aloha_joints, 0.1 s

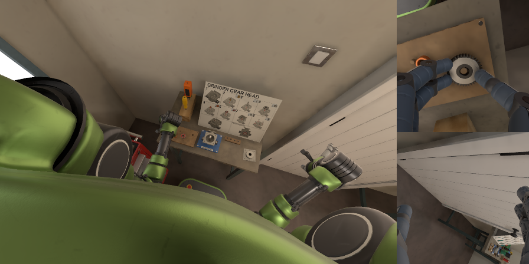R joints 31 -10 130 0 -110 0, 436 -432 242, 66 -39 -64, 55 -33 77, 126, tips 0 -75 146, 12 74 147, -12 74 147. L joints 8 -12 102 -37 -72 -112, 405 333 42, 0 1 -100, 34 94 1, 27, tips 0 23 145, 12 -21 147, -12 -21 147. Torso joints 755. Base. Head 20 66. Camera 88 20 918, 38 14 -91, 34 -94 0
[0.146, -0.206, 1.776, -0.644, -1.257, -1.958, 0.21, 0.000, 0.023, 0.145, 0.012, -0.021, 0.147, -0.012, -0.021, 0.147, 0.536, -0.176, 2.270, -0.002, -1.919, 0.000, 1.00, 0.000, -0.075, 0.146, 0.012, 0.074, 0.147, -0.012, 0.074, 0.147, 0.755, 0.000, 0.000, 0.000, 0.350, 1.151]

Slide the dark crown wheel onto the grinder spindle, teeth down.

[0.149, -0.208, 1.801, -0.637, -1.276, -1.975, 0.10, 0.000, 0.014, 0.143, 0.012, -0.013, 0.144, -0.012, -0.013, 0.144, 0.536, -0.175, 2.270, -0.002, -1.919, 0.000, 1.00, 0.000, -0.075, 0.146, 0.012, 0.074, 0.147, -0.012, 0.074, 0.147, 0.755, 0.000, 0.000, 0.000, 0.350, 1.150]
